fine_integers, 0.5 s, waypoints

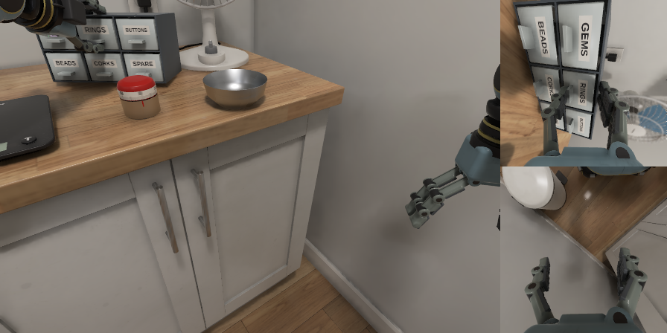R 507 -241 757, -5 0 -100, 0 100 0, 104. L 677 433 985, 92 15 -35, 35 6 94, 52. Camera 162 18 1080, 79 16 -59, 20 -98 0
50698,-24107,75666,-9,-30866,46,10400,67716,43322,98527,13681,16101,11140,5247

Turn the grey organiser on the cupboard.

50684,-24118,75659,-7,-30871,48,10400,67709,39252,98547,15718,13019,9048,4285
